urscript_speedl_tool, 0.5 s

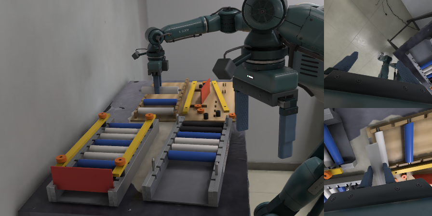R -43 459 1459, 0 100 1, 17 -1 98, 28. L 150 280 598, 1 100 0, -37 0 93, 110. Base. Camera 590, -2 35 94, 100 6 0

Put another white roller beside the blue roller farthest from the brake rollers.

speedl(in_tool([-0.086, -0.222, -0.012, 0.00, 0.00, 0.03]), a=5) # right
rq_move(203) # right
speedl(in_tool([0.000, 0.000, 0.000, 0.00, 0.00, 0.00]), a=5) # left
rq_move(0) # left
set_base([0.000, 0.000, 0.000])
